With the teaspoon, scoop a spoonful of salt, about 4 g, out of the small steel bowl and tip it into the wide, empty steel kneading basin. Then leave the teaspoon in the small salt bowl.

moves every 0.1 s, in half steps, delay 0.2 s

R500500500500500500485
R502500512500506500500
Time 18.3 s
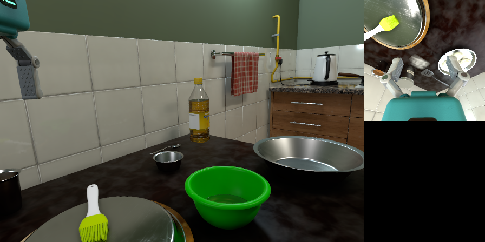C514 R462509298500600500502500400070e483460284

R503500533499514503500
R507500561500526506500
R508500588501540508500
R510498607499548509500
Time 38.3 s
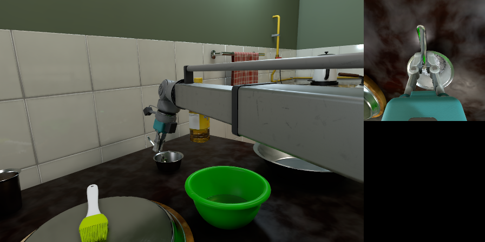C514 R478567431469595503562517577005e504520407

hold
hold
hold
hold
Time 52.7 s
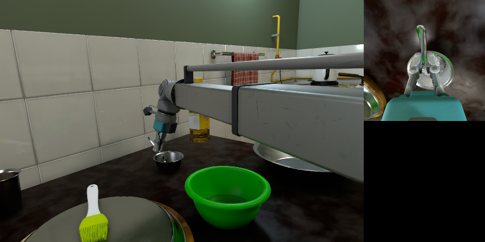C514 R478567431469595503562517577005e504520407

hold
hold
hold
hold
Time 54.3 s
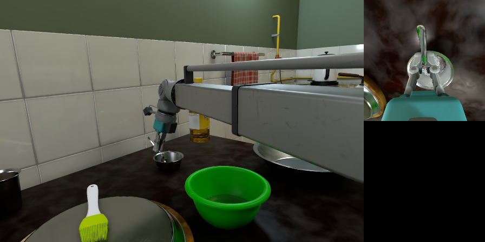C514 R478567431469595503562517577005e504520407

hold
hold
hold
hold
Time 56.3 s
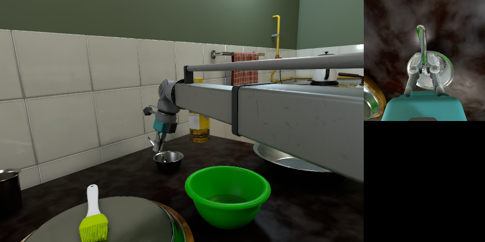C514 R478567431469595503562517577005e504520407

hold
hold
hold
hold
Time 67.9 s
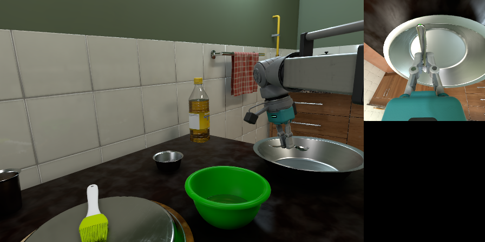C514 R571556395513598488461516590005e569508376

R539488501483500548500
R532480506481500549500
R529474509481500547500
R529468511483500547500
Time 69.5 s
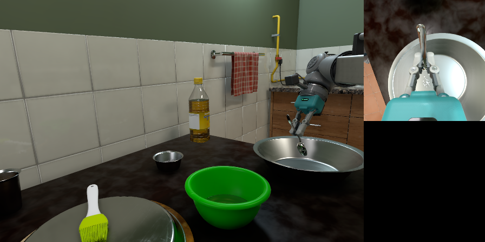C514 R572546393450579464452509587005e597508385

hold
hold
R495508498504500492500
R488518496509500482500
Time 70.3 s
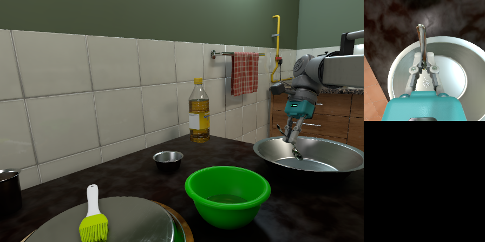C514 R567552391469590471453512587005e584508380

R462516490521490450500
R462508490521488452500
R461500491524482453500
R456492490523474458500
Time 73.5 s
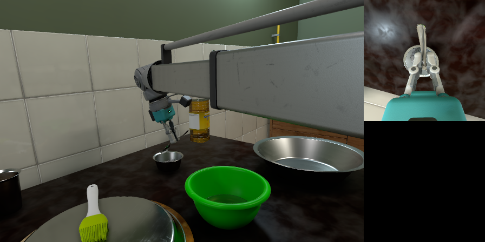C514 R493554415531595497451513414005e490508395

R501526502e501526502
R501542502e501538502
R500550500e502544499
R500546500e500544500
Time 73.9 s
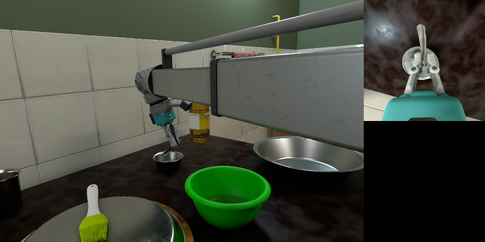C514 R493559415531595497451513414005e491513395

R500536500e498538501
R500520500e498520501
hold
hold
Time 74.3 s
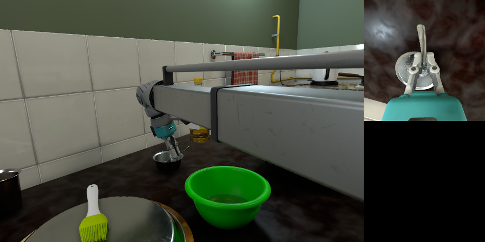C514 R493567415531595497451514414005e490521395

hold
hold
hold
hold
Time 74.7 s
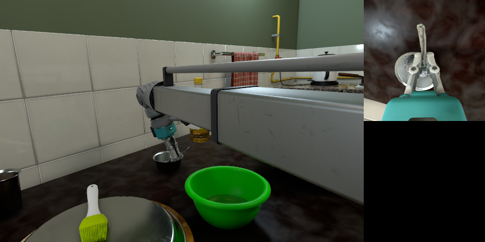C514 R493567415531595497451514414005e490520395

hold
hold
hold
hold
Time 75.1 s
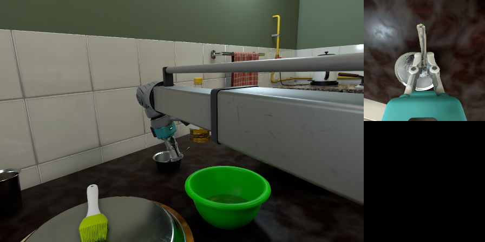C514 R493567415531595497451514414005e490520395

hold
hold
hold
hold
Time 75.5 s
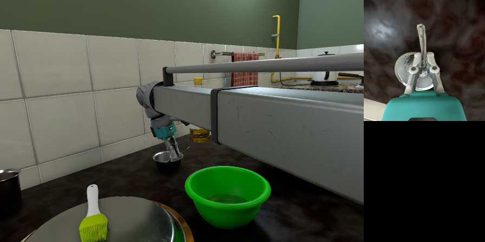C514 R493567415531595497451514414005e490520395

hold
hold
hold
hold
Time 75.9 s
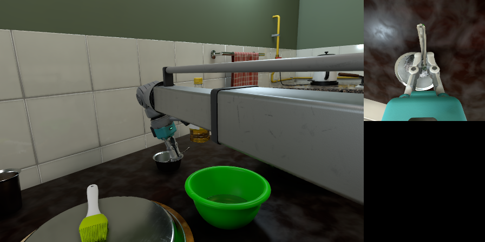C514 R493567415531595497451514414005e490520395

hold
hold
hold
hold
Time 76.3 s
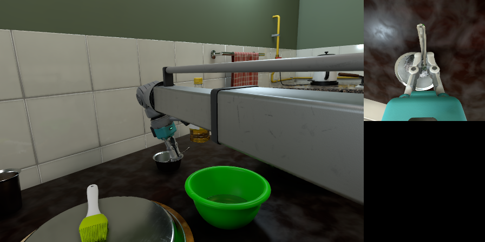C514 R493567415531595497451514414005e490520395

hold
hold
hold
hold
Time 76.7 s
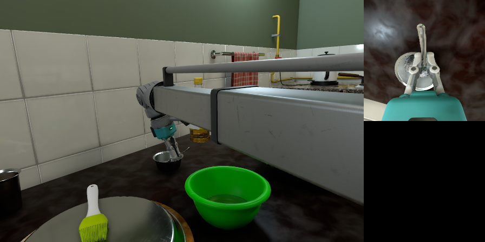C514 R493567415531595497451514414005e490520395

hold
hold
hold
hold
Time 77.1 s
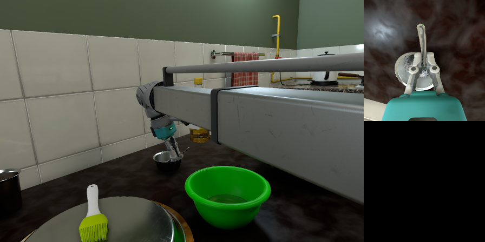C514 R493567415531595497451514414005e490520395

hold
hold
hold
hold
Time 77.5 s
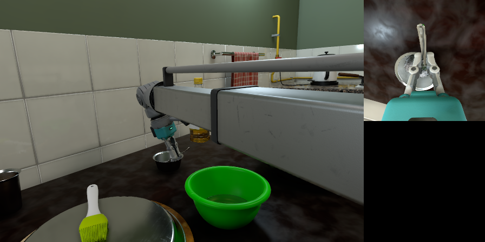C514 R493567415531595497451514414005e490520395

hold
hold
hold
hold
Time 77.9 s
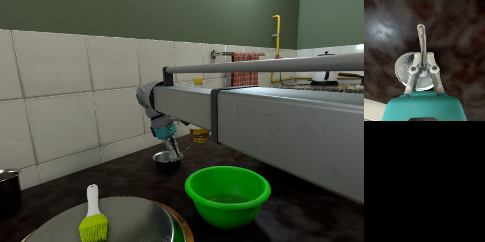C514 R493567415531595497451514414005e490520395

R494498500499508498500
R487498498499518498500
R478498499499530498500
R474498499497538499500
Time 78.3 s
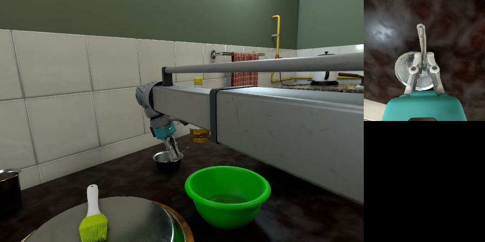C514 R492567415531595495446514417005e489520396

R473498501497544499500
R475498500500548500500
R477500502500548500500
R481500500500548500500
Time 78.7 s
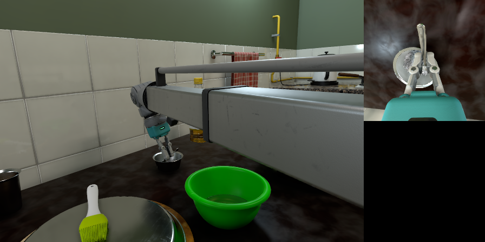C514 R486567415529594485422514439005e485520401

R482500504500548500500
R482498504501548502500
R482500509501548502500
R484500508500548500500
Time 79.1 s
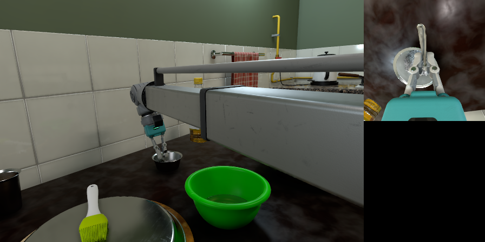C514 R482567415522594475406514470005e484520406

R484500510500548500500
R485500512501548502500
R486500514501548502500
R488498513500548500500
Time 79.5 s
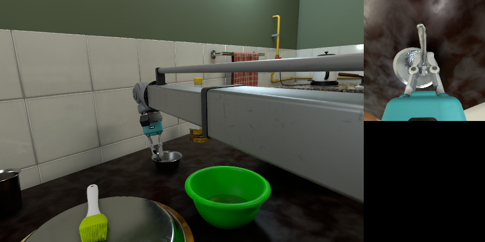C514 R478567418511595469401514506005e485520411

R488498515500548500500
R489500517500548500500
R491500518500548500500
R493500517501546502500
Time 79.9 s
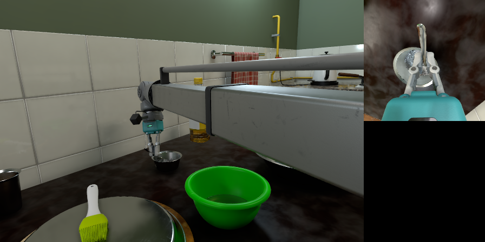C514 R476566421500594467410514541005e488520415

R496500518501548502500
R498500518500548500500
R498500518500548500500
R500500519500548500500
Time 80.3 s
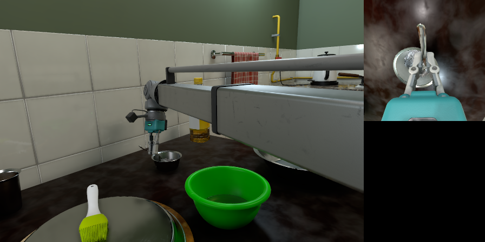C514 R475567425488594469430514570005e492520418

R500500519500548500500
R501500521500548500500
R505500520502548499500
R506500517502544499500
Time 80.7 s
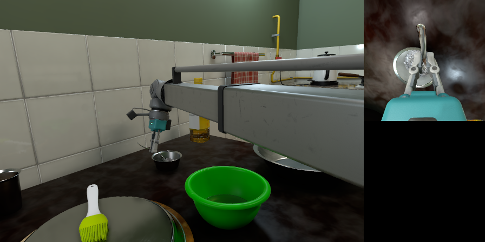C514 R474566429478594475459514590005e496520419

R505504509502530493500
R503506501502516482500
R499508496503506473500
R498508494503502467500
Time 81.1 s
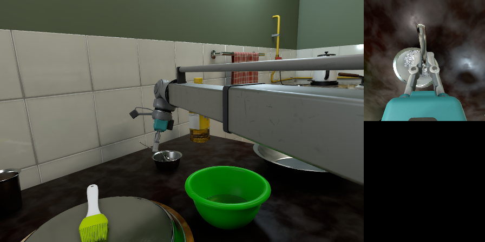C514 R476567431479596482483514597005e497520418

R500506494503500465500
R500502494503500465500
R501498496503500467500
R499496496501500468500
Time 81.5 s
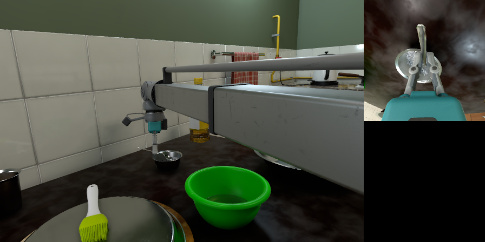C514 R475568430503599485487516598005e486520416

R496492495501500468500
R496488495503500465500
R495484493502500463500
R491478493502500463500
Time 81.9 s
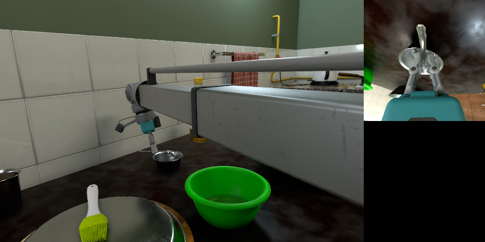C514 R475567429527595486492516598005e475520414

R494478494502500470500
R494482496503500478500
hold
R500496500501500496500
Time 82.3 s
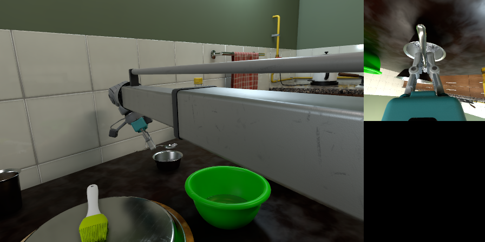C514 R474563428548587488495516599005e464520413

hold
hold
hold
hold
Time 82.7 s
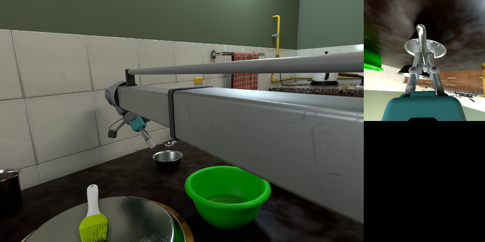C514 R474563428549586488496516599005e463520413

hold
R500498500
R500490500e500490500
R500474500e500474500
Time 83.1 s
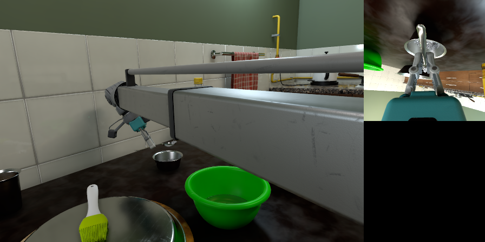C514 R474562428549586488496516599005e463520413

R500458500e498462501
R500450500e498456501
R500454500e500456500
R500466500e502466499
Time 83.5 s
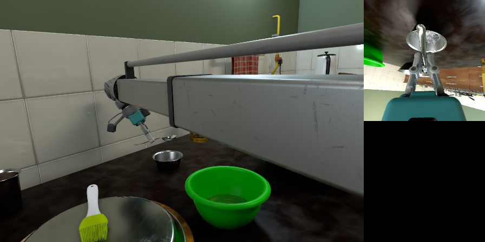C514 R474555428550586488496516599005e463513413

R500484500e502484499
hold
hold
hold
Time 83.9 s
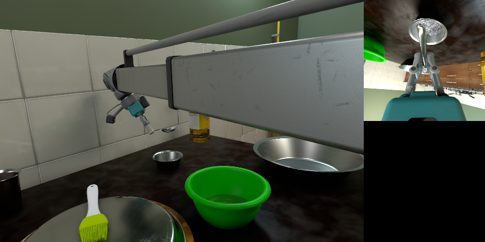C514 R473551428549586488496516599005e463508413

hold
R520498497
R542498494
R569498490
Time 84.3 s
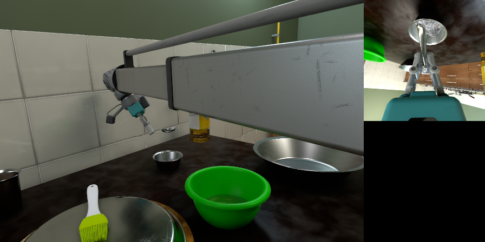C514 R475551428550586488496516599005e465509413

R587500488
R601500485
R607498485
R607500485
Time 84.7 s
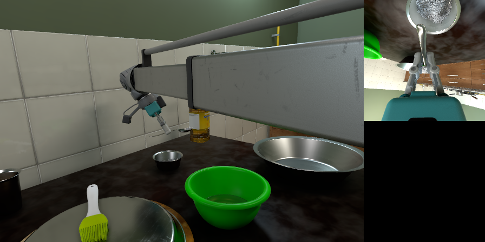C514 R493551425549586488496516599005e482509410

R609500485498500501500
R609500485
R607500485
R607500485
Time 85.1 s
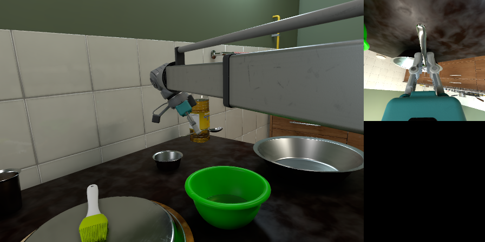C514 R517551422549587487495517598005e504509406

R607500485500500500500
R609500485501500502500
R609502485
R607506483499500509500
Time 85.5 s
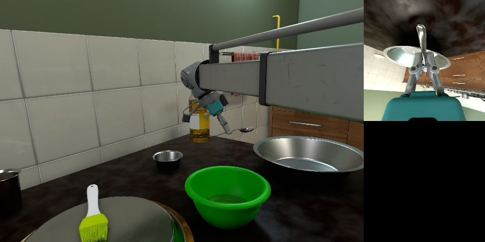C514 R540551419548587488495517599005e526509402

R601514485498500520500
R592520489497500535500
R578522492497500546500
R566520494497500550500
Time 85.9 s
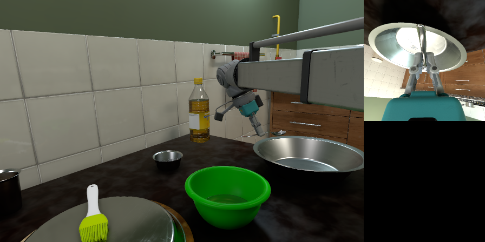C514 R562554416534593486493517598005e551508399

R556514495497500550500
R549504495497500550500
R545496497497500550500
R540488499497500550500
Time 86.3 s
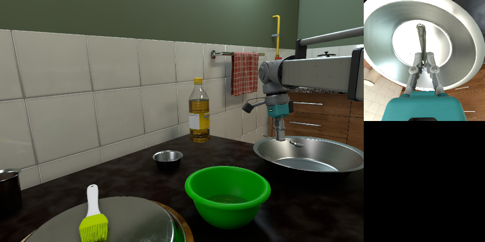C514 R575557415498599484487516598005e579508398

R534480501497500550500
R530472502497500550500
R530464502497500550500
R530460502496500548500
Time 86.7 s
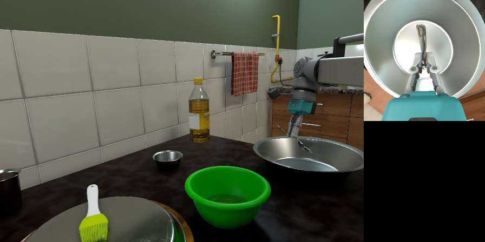C514 R583553415462591481481512597005e601508400

R527458503496500544500
R518468502498500530500
R508482499499500515500
R497492499
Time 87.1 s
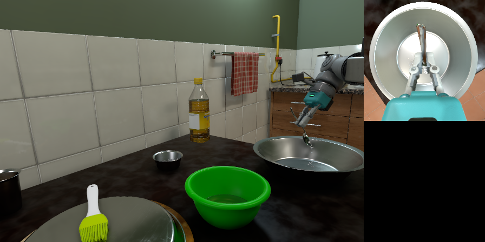C514 R589545416436574479478508597005e617508401

R485500499
R454508497500500494500
R428514494500500489500
R430512495500500487500
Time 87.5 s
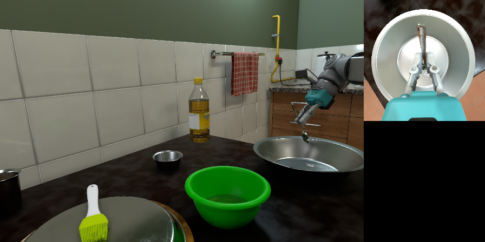C514 R584545416436574479478508597005e614509401

R452508496501500491500
R476504498
R491500499
hold
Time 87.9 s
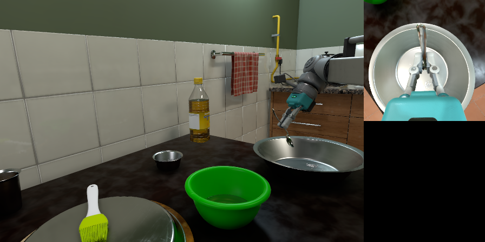C514 R573547414441578479478509597005e602508400

hold
R496508499501500491500
R487518500502500480500
R476528498501500468500
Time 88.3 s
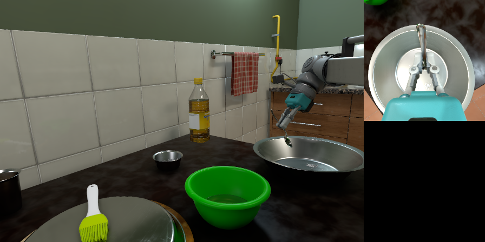C514 R573547415442579480479509597005e601508400

R468534499504500456500
R461534499503502450500
R458528500504502446500
R454520501504504446500
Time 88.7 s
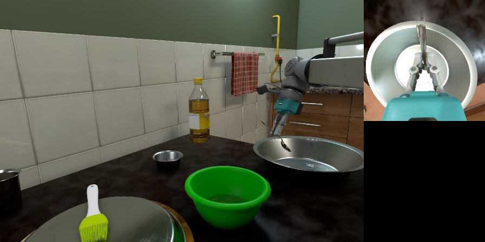C514 R566554414468593482483513598005e584508398

R451510505503504448500
R439500509501506449500
R426494512502510451500
R405490514501514461500
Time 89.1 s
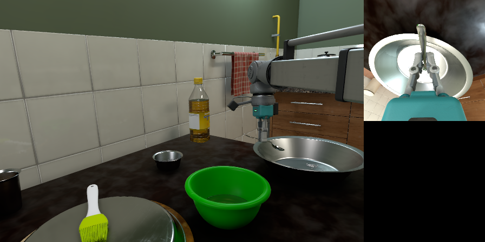C514 R555557415506599484492517598005e558508399

R392492519500518477500
R385496524499520490500
R385500524499520498500
R385502522499520504500
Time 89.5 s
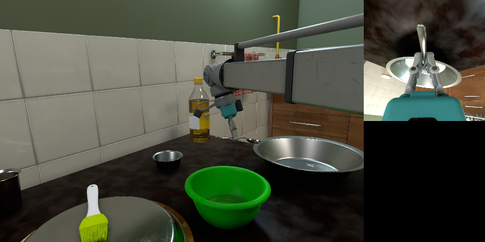C514 R533555419524595482508516598005e530508404

R385504522501520510500
R385506522504520518500
R385506522507522525500
R384506520510522535500
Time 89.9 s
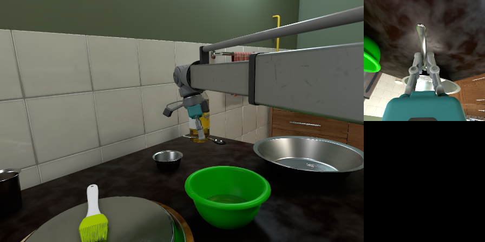C514 R508556424515597480522516596005e511509410

R388502519515522541500
R401496514517520543500
R417492510519518542500
R441490506516514534500
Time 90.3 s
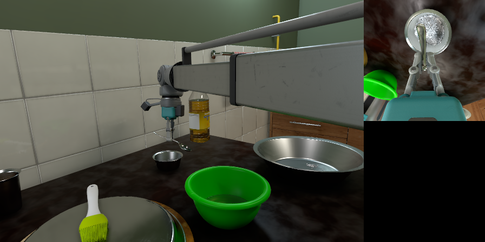C514 R484556427486598489533515593005e502508410

R463490503511510524500
R484492502507504513500
hold
hold
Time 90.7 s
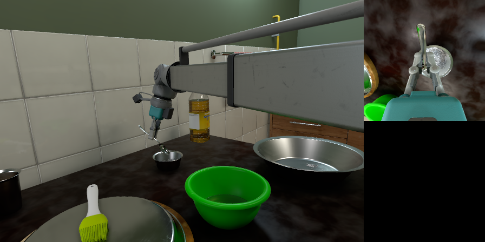C514 R474555428468595499537514592005e501508406

hold
R500502500
R500510500e500512500
R500526500e500526500
